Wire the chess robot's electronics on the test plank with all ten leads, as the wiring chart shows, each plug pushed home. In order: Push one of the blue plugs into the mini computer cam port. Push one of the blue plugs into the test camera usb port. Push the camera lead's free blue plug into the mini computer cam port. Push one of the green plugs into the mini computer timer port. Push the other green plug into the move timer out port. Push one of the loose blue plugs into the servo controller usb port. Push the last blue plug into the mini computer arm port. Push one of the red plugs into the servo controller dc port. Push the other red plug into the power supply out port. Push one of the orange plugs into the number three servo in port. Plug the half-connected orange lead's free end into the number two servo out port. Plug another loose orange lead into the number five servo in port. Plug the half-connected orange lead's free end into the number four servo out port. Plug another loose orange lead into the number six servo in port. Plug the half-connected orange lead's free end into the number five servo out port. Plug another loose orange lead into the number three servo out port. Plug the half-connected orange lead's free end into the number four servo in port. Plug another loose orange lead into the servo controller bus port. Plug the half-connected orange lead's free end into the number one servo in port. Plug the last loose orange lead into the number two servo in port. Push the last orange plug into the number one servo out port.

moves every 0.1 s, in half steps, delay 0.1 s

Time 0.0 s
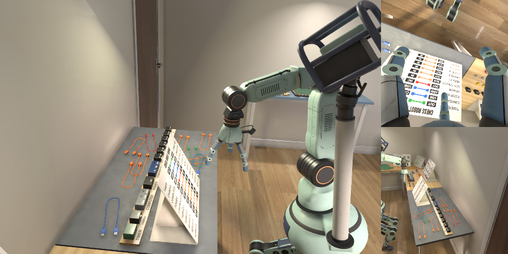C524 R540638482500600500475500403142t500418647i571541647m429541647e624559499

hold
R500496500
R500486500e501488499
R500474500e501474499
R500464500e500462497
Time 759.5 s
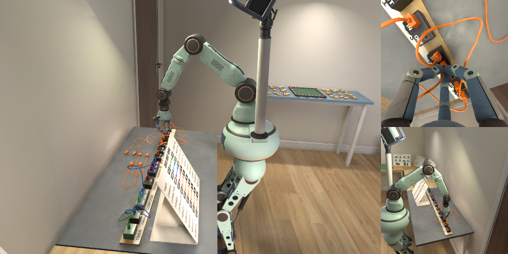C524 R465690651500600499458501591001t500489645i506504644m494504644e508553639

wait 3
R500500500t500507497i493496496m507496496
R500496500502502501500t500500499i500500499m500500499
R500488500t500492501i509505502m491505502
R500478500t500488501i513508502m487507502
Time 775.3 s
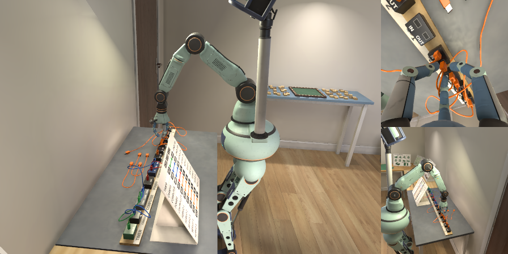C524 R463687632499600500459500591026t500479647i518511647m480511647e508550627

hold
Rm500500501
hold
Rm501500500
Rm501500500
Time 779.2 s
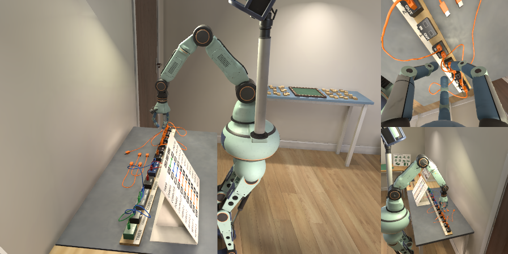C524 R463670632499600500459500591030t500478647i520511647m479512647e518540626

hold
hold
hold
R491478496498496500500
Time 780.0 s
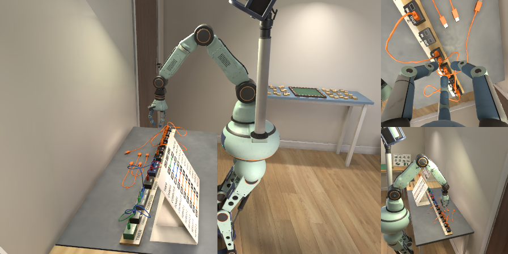C524 R454669627491599490445503583029t500478647i520511647m480511647e516542627

R447538476480464527500
R457532481482468527500
R459530483484472528500
R459530483485472530500
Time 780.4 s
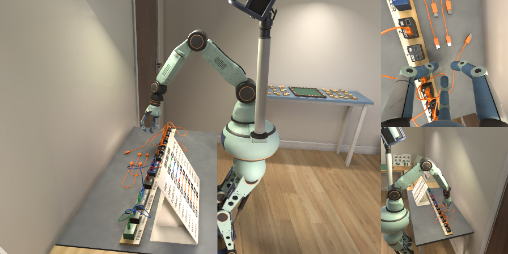C524 R443676622476593473425500567029t500478647i520511647m480511647e510549631

R459532483485472530500
R454534480485470534500
R447540476486470538500
R438550472487468542500
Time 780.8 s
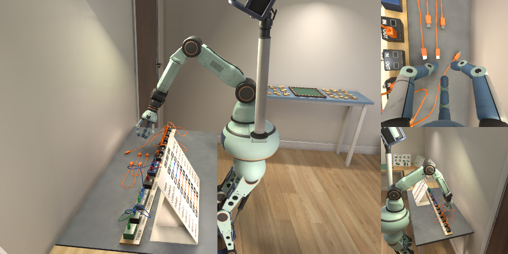C524 R433683617462582457414486549029t500478647i520511647m480511647e503559634

R433562469490470544500
R452564479493480530500
R482560492495490515500
R498536499
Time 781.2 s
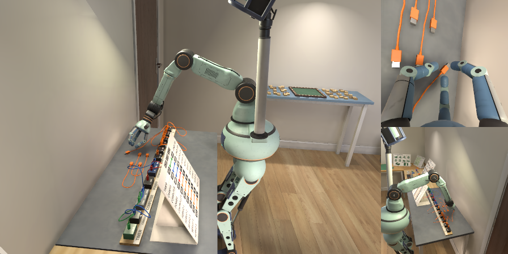C524 R422695612453570446412469536029t500478647i520511647m480511647e494577637

R500514500
hold
hold
R474508502
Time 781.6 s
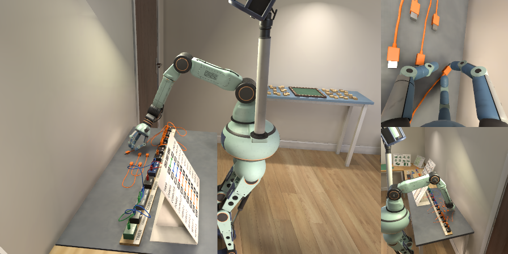C524 R422697612453570446412469536029t500478647i520511647m480511647e494578637

R450514506
R460520505500500502500
R480522503
R492522502
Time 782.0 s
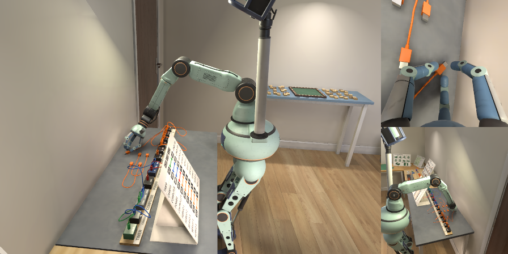C524 R414701613453569446412468536029t500478647i520511647m480511647e492586637

R498518500500500500500
R500510500
hold
hold
R500504500t500505500i495497500m504497500
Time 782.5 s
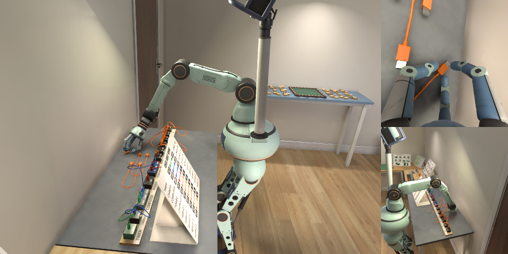C524 R414703613453569446412468536028t500478647i520511647m482512647e491588637

R500506500
Rt500505500i495497500m504496500
R500504498t500505500i495497499m503496500
Rt500499500i495497500m499499500
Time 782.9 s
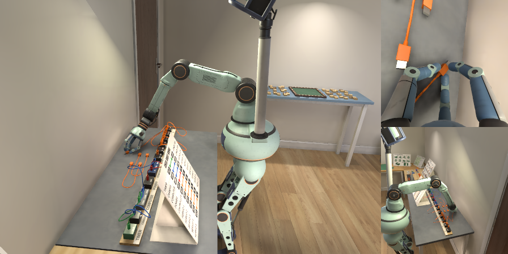C524 R414703613453569446412468536017t500484647i514508647m486510647e491588637

Rt500499500i495497500
Ri496498500
Ri495497499
Ri495497499
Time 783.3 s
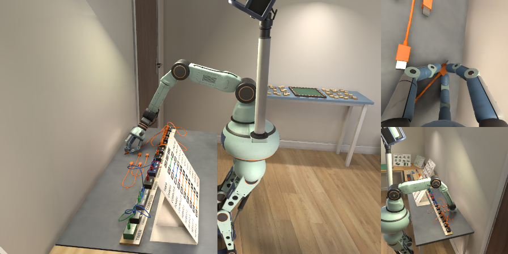C524 R414703613453569446412468536013t500484646i509505647m486510646e491588637

Ri496498500
Ri496498500
Rt500502500i498499499m502497499
R500504500t500505498i494497496m506495497
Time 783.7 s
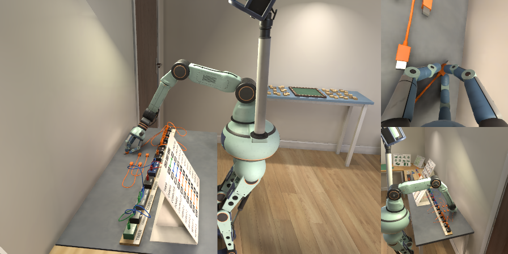C524 R414703613452569446412468536011t500483646i506503647m486510646e491588637

hold
Rt500505497i493496495m506495496
Rt500506497i492496494m507494496
R500498500i491495494
R501470504501500496500
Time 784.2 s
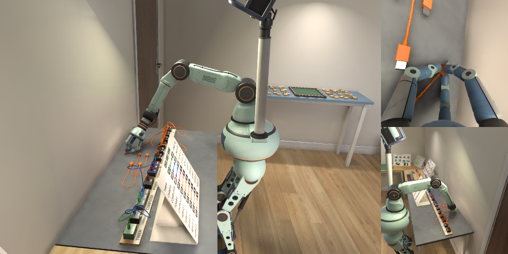C524 R414703613452569446412468536009t500484646i506503645m487509646e491588637

R506444509504502489500i494497497m507494496
R521444528511506475500i499500500
R532462548517510461500t500505498i501501501m506495497
R534476558523514458500t500506497m507494496
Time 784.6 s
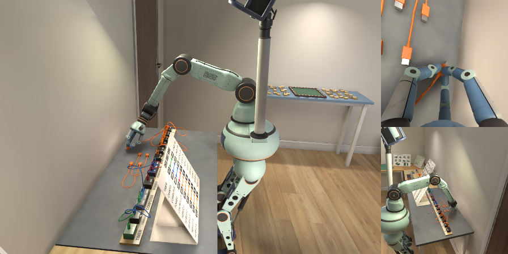C524 R418694617461578451410478537006t500484646i502501643m487509646e495576637

R534484556525516457500t500507497i499499499m508493495
R536488557528518454500i498499499
R539490563530522454500
R547488577531532456500
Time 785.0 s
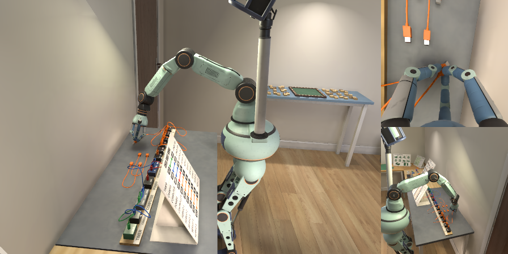C524 R426691630484594470412500547007t500485646i503501644m487509646e497571636

R556488588529540456500
R561486594524542455500
R565486593522542454500i499499500m507492495
R570480580523538449500
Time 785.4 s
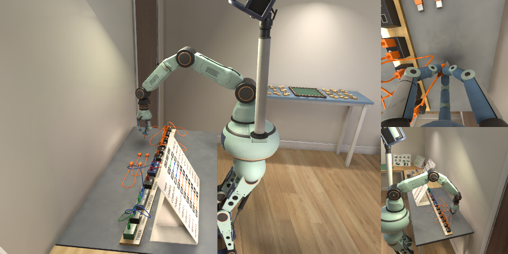C524 R439688650510599489431515571006t500485646i503501644m488509646e497572641

R574472561526534445500
R583466538529528442500
R585472519528522446500
R557508507520514464500
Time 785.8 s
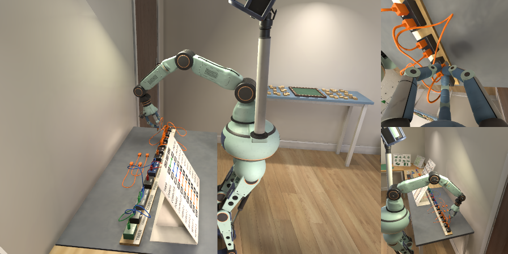C524 R457682661546589500458521588006t500485646i503501644m487509645e496576642

R523542503
R504536501503500493500t500506497i501500500m506492496
R502514500t500504499i498499499m505496498
hold
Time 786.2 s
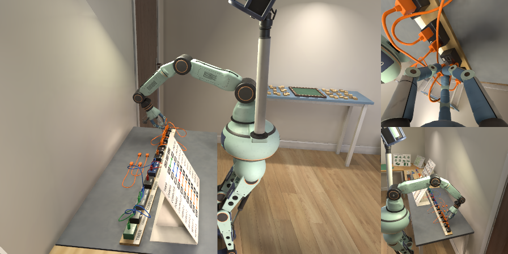C524 R462687662556583504464520591007t500485646i503501644m487509645e493583642

hold
Rt500505498i497499499
hold
hold
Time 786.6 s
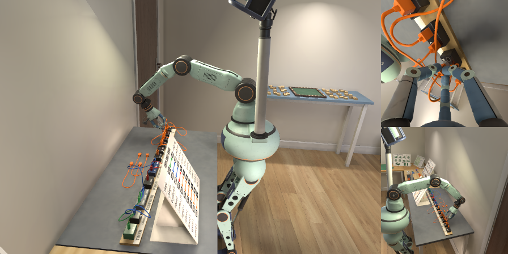C524 R462687662556583504464520591007t500484646i503501644m487509646e493583642

R502508501498508500500
R505516503498514499500
R505516503
R502510501
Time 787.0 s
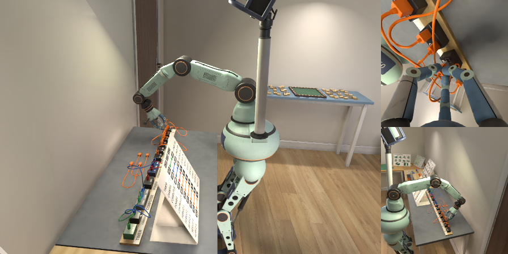C524 R463689662557582500470521593007t500484646i502501644m487509646e493585643

R500506500
R500506500
hold
R500504502
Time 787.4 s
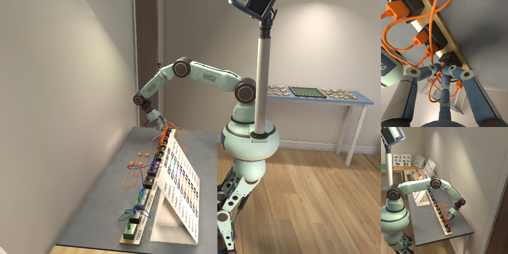C524 R463691662557582500470521593007t500484646i502501644m487509646e493586643

Rt500506497i496498497m507494496
R502504500t500507497m508494496
Rt500508496i495497496m509493495
Rt500508497i495497497
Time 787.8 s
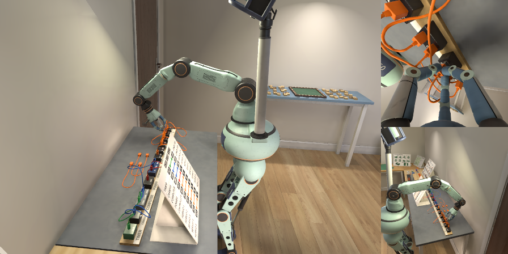C524 R463691662557582500470521593006t500485646i502501644m487509646e493586643

hold
hold
R502504501500500502500t500511494i490495493m514491492
R502504501499500504500t500515492i487492490m518488489
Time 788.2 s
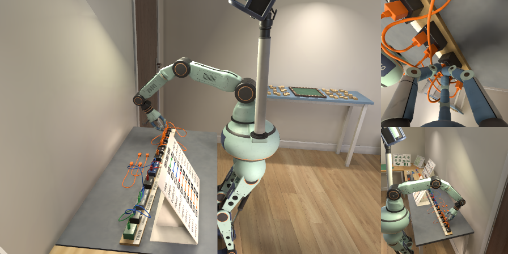C524 R463691662557582500470521593005t500485646i502501644m487509646e493586643

R502506500499500506500
R504510499i487492490
R504512501
hold
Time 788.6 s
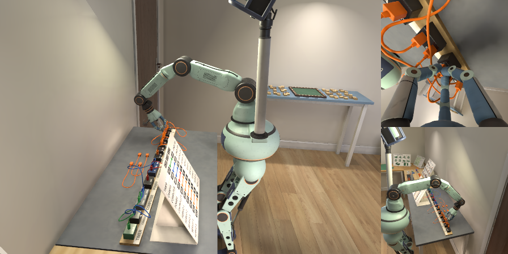C524 R463692662554584500469520593004t500485646i501501643m487508646e493585644

hold
R504508499
hold
hold
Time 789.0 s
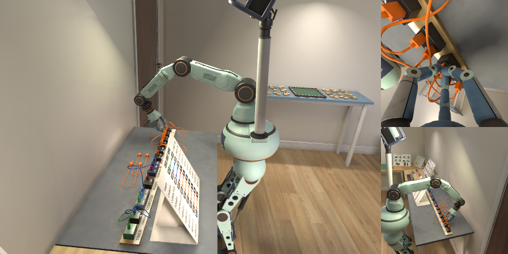C524 R463692662554584500469520593004t500485646i501501643m487508646e493585643

R500500500500500500500
hold
hold
hold
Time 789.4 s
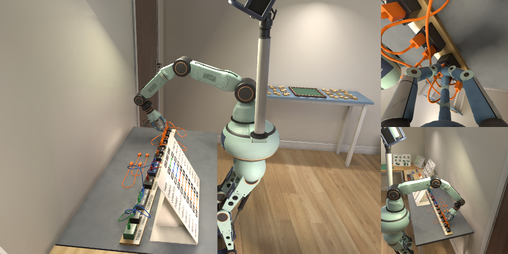C524 R463692662554584501469519593004t500485646i501501643m488509646e493585643

R500500500
hold
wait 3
R502502500t500512494i491495493m515490491
R504504501t500504497i502501499m506495496
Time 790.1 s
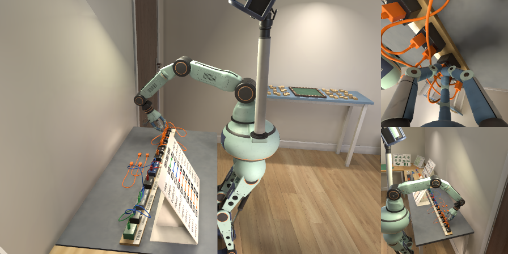C524 R463692662554584500469519593004t500485646i501500643m488509646e493585643

R504506501499502502500t500496500i513508503m497500500
Rt500494501i517510504m495501501
Rt500495501i516509504m494502501
Rt500496501i508505502m494502502
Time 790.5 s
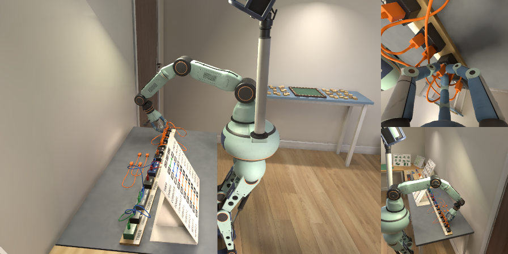C524 R463692662553585500470520593020t500480647i515509646m486508645e493584644

Rm494503501
Rt500499500m494503502
R504498501499500502500m494504502
R506492501500498508500m493504503
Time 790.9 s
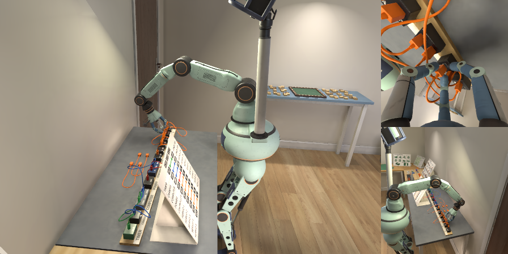C524 R463692662553585500469520593024t500479647i518511647m485509645e494584644

R506484501500498518500m493504503
R509476502499498531500m492504503
R511476502498496544500
R513480501497496550500m492503502
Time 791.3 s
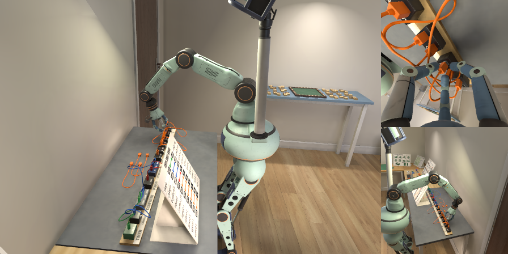C524 R464689662534594500463513592025t500479647i518511647m484511646e500568643

R515484501498496552500t500501500m492502502
R516488500499496549500
R513492501500498535500
Rm493501502
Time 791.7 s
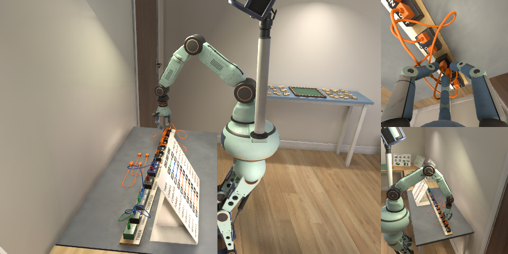C524 R465687662501600501459500591025t500480646i518511647m482511647e510553644

R502500501499500504500t500499500
Rm494501502
hold
Rt500501500i499499500m497500501
R502500501t500504500i495497500m504497500
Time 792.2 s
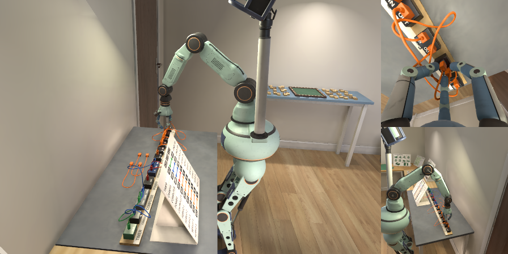C524 R465687663499600500459499591026t500480646i518511647m481511647e511552644

Rm505497499
R502500501t500505500i495497499m505497499
Rt500505500i496497500m504497500
R500504500t500505500i497498500m503498500
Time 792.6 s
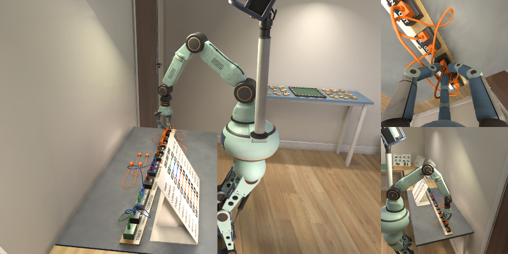C524 R466687663499600500459499591013t500485646i512507647m488508646e511552644

R500508500t500502499i496497498m503498499
R500510500t500507497i490494495m508495496
R500510500t500510495i486492492m512492493
R500512500
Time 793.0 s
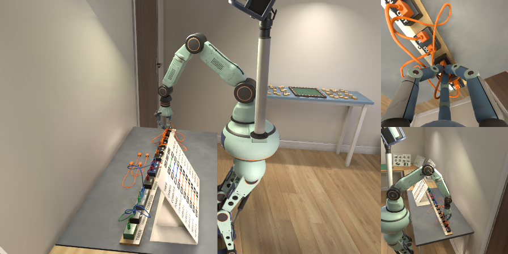C524 R466688663499600500459499591001t500489645i505503644m493505644e510553645

R500514500
R500516500
R500520500
R500520500
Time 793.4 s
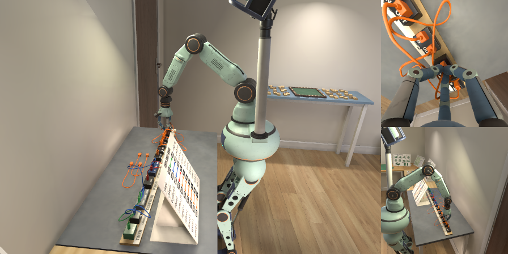C524 R466689663499600500459499591000t500489645i505502643m494505644e509554645

hold
hold
hold
R500504500i492496495m508494495
R500494500t500503498i498499498m502498498
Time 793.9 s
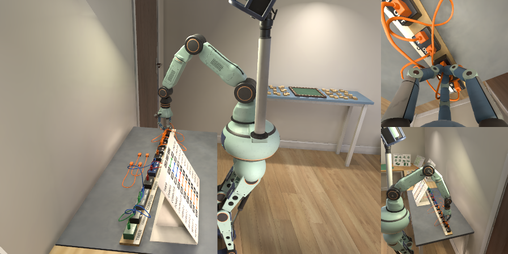C524 R466690663499600500459499591000t500489645i505502644m493505644e509554645

R500486500t500494500i508505501m493503501
R500476500t500488501i514509503m487506503
R500468500t500487501i515509503m486507503
R500462502t500492501i509506502m488506503
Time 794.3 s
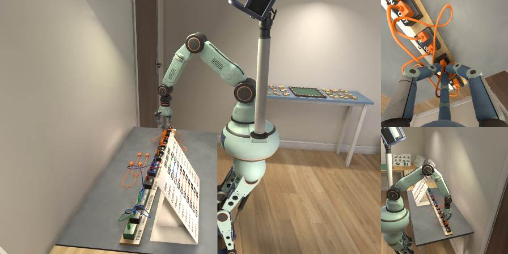C524 R466685663499600500459499591022t500479646i516509646m485509646e511551644

R500452502t500498501m491505502
R500444500m497501501
R500446500m501499500
R500456500
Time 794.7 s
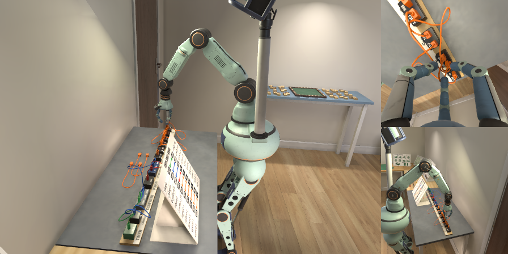C524 R466674663499600500459499591031t500477647i519511646m478512647e517544642

R500474500m502499499
hold
R500500500
hold
R500496500m501500500
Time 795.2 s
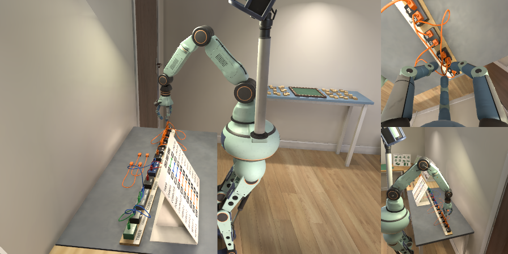C524 R466670663499600500459499591029t500477647i519511646m480511646e519542641

R500472500
R500450500
R500462500
R500486500
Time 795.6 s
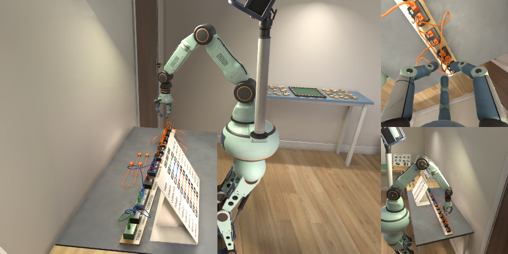C524 R466664663499600500459499591029t500477647i519511646m481511646e523539640

hold
hold
hold
B500503500
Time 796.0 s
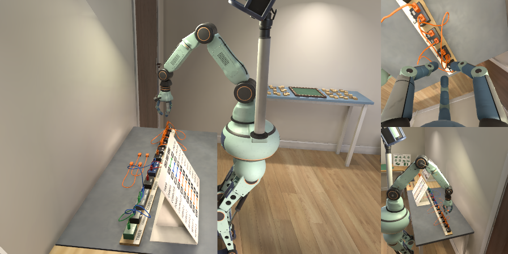C524 R466663663499600500459499591029t500477647i519511646m481511646e523539640

B500509500
B500516500
B500523500
B500528500
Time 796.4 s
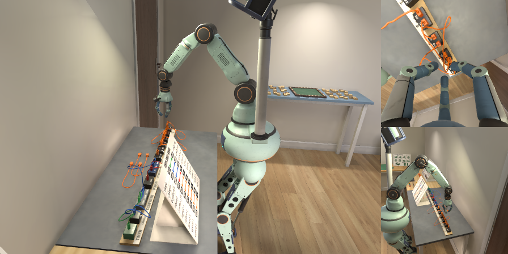C524 R465663657499600500459500591029t500477647i519511646m481511646e522539634

B500531500
B499533500
B499534500
B500534501
